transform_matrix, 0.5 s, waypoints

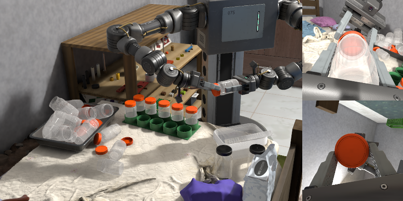R 457 -258 274, 7 93 -37, -90 -9 -42, 55. L 453 -213 268, 16 -99 0, -98 -16 -11, 54. Base. Camera 1811 -758 923, -89 15 -44, 19 98 -5
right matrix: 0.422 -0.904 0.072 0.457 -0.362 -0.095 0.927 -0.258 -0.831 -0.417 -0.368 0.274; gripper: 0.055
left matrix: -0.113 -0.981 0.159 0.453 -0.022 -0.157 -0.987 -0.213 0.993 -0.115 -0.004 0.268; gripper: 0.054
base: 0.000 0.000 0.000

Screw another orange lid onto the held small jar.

right matrix: 0.416 -0.906 0.079 0.457 -0.362 -0.086 0.928 -0.257 -0.834 -0.414 -0.364 0.273; gripper: 0.074
left matrix: -0.295 -0.939 0.176 0.454 -0.050 -0.168 -0.984 -0.214 0.954 -0.299 0.003 0.267; gripper: 0.045
base: 0.000 0.000 0.001
